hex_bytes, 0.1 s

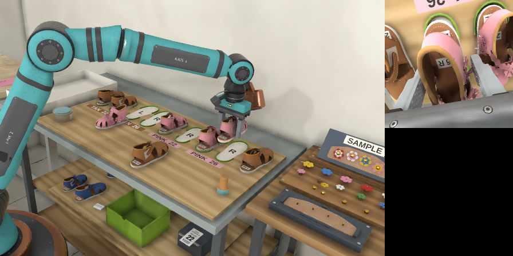R 165 576 1130, -1 100 0, -80 -1 61, 59. Base. Camera 675, 3 45 89, 100 -7 0

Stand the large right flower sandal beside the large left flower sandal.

8007FA88380280280E811800800800
